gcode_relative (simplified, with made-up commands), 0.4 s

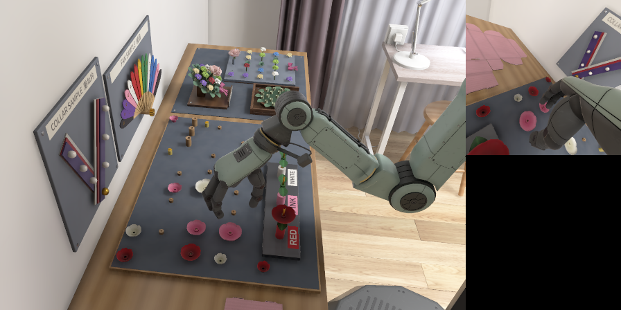R 515 269 112, 0 1 -100, 66 75 1, 66, tips 20 14 149, 31 98 150, 8 99 150, -13 49 80. Base. Camera 205 868 809, 37 -68 -63, -86 -50 4

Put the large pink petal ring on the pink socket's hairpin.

G91 G1 X7.3 Y2.8 Z-38.3 A0.0 B0.0 C7.0 S65.8
